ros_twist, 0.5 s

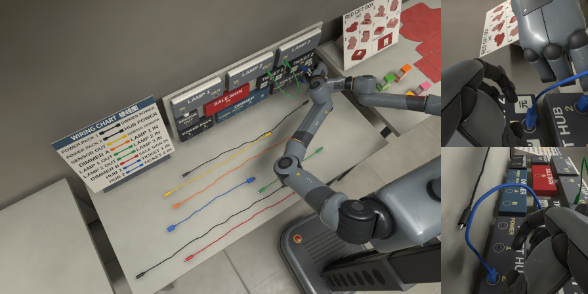R 690 -175 85, 81 13 -57, 0 97 23, 15, tips 17 25 107, 26 67 109, 6 44 75, -13 41 67. L 719 -123 179, 79 3 -62, -20 96 -21, 14, tips 17 -25 108, 26 -68 109, 6 -44 75, -13 -40 67. Base. Camera 95 638 1279, 38 -19 -90, -45 -89 0

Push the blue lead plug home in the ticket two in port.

right_twist: {linear: {x: 0.000, y: 0.000, z: 0.000}, angular: {x: 0.00, y: 0.00, z: 0.00}}
right_gripper: {position: 0.015}
right_thumb: {thumb_x: 0.000, thumb_y: 0.000, thumb_z: 0.000}
right_index: {index_x: 0.000, index_y: 0.000, index_z: 0.000}
right_middle: {middle_x: 0.000, middle_y: 0.000, middle_z: 0.000}
right_ring: {ring_x: 0.000, ring_y: 0.000, ring_z: 0.000}
left_twist: {linear: {x: 0.039, y: -0.025, z: -0.041}, angular: {x: 0.00, y: 0.00, z: 0.00}}
left_gripper: {position: 0.014}
left_thumb: {thumb_x: 0.000, thumb_y: 0.000, thumb_z: 0.000}
left_index: {index_x: 0.000, index_y: 0.000, index_z: 0.000}
left_middle: {middle_x: 0.000, middle_y: 0.000, middle_z: 0.000}
left_ring: {ring_x: 0.000, ring_y: 0.000, ring_z: 0.000}
cmd_vel: {linear: {x: 0.000, y: 0.000}, angular: {z: 0.000}}
